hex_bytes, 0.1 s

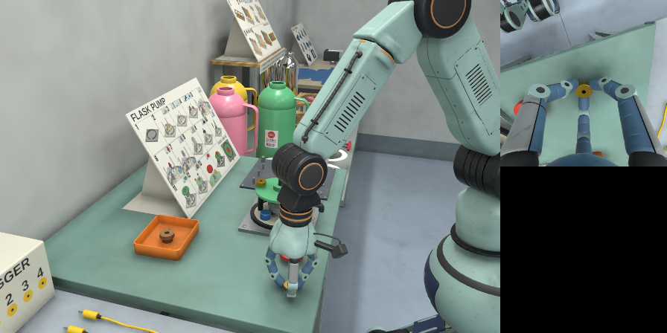R 87 553 663, 0 100 0, -89 0 -45, 20, tips 0 -17 146, 15 9 147, -16 10 146. Base. Camera 568, 1 41 91, 100 -1 0

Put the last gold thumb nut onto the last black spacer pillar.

8008007C1800800800F64800800800800800800800800800800800800
